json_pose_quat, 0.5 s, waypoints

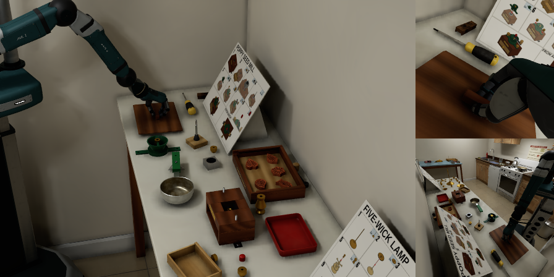R 136 654 29, -22 11 -97, 45 89 0, 11, tips 15 33 124, 21 58 126, 4 59 125. Base. Camera 2064 -515 1245, -69 51 -51, 60 80 -1
{"arm": {"position": [0.136, 0.654, 0.029], "rotation": [0.119, -0.231, -0.965, -0.027], "gripper": 0.011, "thumb": [0.015, 0.033, 0.124], "index": [0.021, 0.058, 0.126], "middle": [0.004, 0.059, 0.125]}, "base": [0.000, 0.000, 0.000]}

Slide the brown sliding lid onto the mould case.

{"arm": {"position": [0.157, 0.555, 0.181], "rotation": [0.116, -0.258, -0.959, -0.014], "gripper": 0.000, "thumb": [0.016, 0.048, 0.119], "index": [0.020, 0.047, 0.122], "middle": [0.004, 0.055, 0.123]}}
